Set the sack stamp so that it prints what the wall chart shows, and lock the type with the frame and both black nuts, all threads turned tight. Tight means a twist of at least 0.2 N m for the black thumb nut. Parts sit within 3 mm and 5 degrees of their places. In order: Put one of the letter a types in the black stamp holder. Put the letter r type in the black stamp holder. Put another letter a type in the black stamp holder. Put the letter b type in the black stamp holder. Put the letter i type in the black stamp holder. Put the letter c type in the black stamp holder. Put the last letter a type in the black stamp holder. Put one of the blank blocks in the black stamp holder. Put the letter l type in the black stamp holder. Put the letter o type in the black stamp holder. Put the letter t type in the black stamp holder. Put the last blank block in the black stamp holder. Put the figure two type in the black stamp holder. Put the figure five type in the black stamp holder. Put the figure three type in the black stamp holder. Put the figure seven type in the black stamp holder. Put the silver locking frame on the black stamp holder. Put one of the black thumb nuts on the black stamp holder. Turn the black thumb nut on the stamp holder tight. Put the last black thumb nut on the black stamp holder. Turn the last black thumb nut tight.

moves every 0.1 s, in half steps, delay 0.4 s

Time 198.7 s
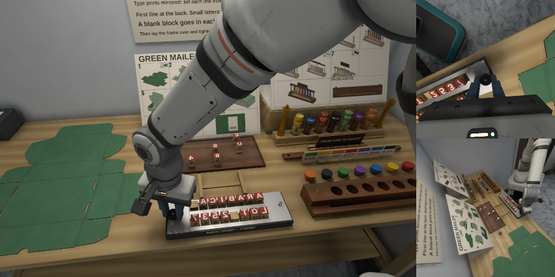C539 R478623327500600500411500545025e533498289

R500500500500618500500
R500500500500602500500
R500500500500576500510
R500500500500516500509
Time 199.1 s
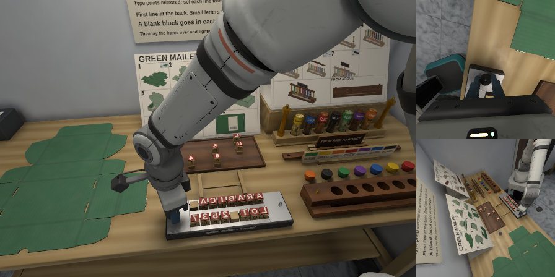C539 R478623327500600500479500598025e533498289

R500500500500458500500
R500500500500412500500
R500498500500388500500
R500498500500380500500
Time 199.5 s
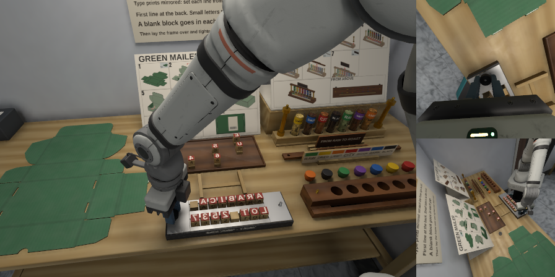C539 R478623327500600500529500596033e533498289

R500500500500378500500
R500500500500378500500
R500500500500378500500
R500498500500378500500
